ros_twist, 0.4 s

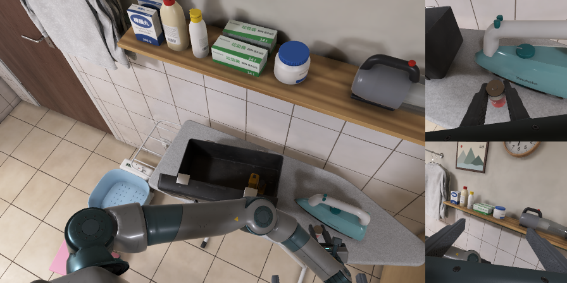R 480 -33 1601, 33 94 -7, 95 -32 4, 128. L 726 173 934, 26 71 -66, 94 -35 -1, 32. Camera 331 -66 2216, 10 50 -86, 94 -32 -7

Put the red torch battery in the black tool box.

right_twist: {linear: {x: 0.000, y: 0.000, z: 0.000}, angular: {x: 0.00, y: 0.00, z: 0.00}}
right_gripper: {position: 0.128}
left_twist: {linear: {x: 0.032, y: -0.032, z: 0.185}, angular: {x: -0.12, y: 0.31, z: -0.80}}
left_gripper: {position: 0.022}
